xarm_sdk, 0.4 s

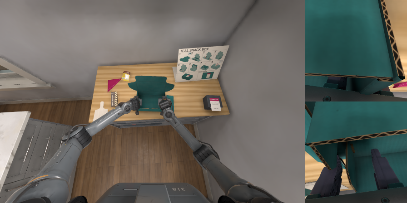R 558 -95 46, 55 -6 -84, 3 100 -5, 48. L 566 143 27, 53 7 -84, 3 99 10, 26. Base. Head 0 69. Camera 217 1 876, 36 0 -93, 0 -100 0
right.set_servo_cartesian([557.6, -94.9, 45.9, -176.8, 33.1, 179.8])
right.set_gripper_position(438)
left.set_servo_cartesian([566.5, 142.6, 26.6, 172.9, 31.7, 174.5])
left.set_gripper_position(234)
base.move(0.0, 0.0, 0.0)
head.move(-0.1, 68.7)

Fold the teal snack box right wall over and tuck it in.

right.set_servo_cartesian([557.9, -93.2, 79.3, -177.2, 33.0, 179.4])
right.set_gripper_position(456)
left.set_servo_cartesian([564.3, 141.1, 17.0, 172.6, 32.8, 174.4])
